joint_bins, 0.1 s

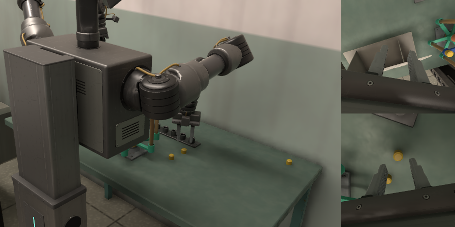R joints 101 5 -123 100 -57 6 -26, 483 -68 69, 0 0 -100, 50 -87 0, 42. L joints 148 54 -127 121 -76 28 -57, 441 371 348, 15 -9 -98, -50 -87 0, 38. Torso joints 715. Base. Camera -628 -824 766, 73 55 -40, 62 -78 6

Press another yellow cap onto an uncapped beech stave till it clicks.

126 128 127 127 129 127 127 96 128 128 128 128 128 128 128 87 128 128 128 128
